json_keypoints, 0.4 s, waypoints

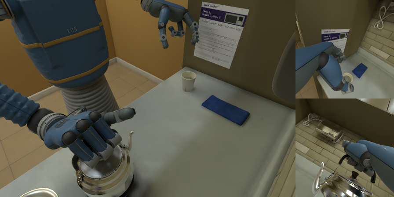R 919 -266 176, 87 20 -46, 44 11 89, 0, tips 90 159 124, 40 74 91, 9 70 86, -22 66 75. L 672 272 240, 58 -33 -74, -50 -87 0, 115, tips 26 -4 198, 42 -145 200, 11 -145 200, -19 -65 107. Camera 1126 -358 563, -56 50 -66, 70 71 -6
{"right": {"points": [814.5, -290.0, 230.2, 914.3, -267.6, 166.6, 923.1, -265.4, 184.4], "thumb": [90.0, 158.8, 123.9], "index": [40.2, 73.5, 90.5], "middle": [9.0, 70.5, 85.6], "ring": [-21.7, 66.3, 74.7]}, "left": {"points": [602.1, 311.7, 328.9, 638.1, 213.1, 239.7, 705.3, 330.7, 239.7], "thumb": [26.2, -3.7, 197.9], "index": [41.9, -144.9, 200.0], "middle": [10.7, -145.1, 199.8], "ring": [-18.5, -64.8, 106.6]}}

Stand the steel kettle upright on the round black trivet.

{"right": {"points": [815.7, -292.4, 209.3, 914.1, -270.4, 143.5, 923.3, -268.1, 161.1], "thumb": [89.8, 158.8, 123.9], "index": [40.5, 75.8, 90.0], "middle": [9.0, 72.1, 84.9], "ring": [-22.4, 68.5, 74.2]}, "left": {"points": [602.5, 311.7, 328.6, 638.4, 212.9, 239.3, 705.9, 331.0, 239.4], "thumb": [26.3, -3.8, 198.0], "index": [41.9, -145.2, 200.0], "middle": [11.2, -145.5, 200.0], "ring": [-18.5, -64.8, 106.1]}}
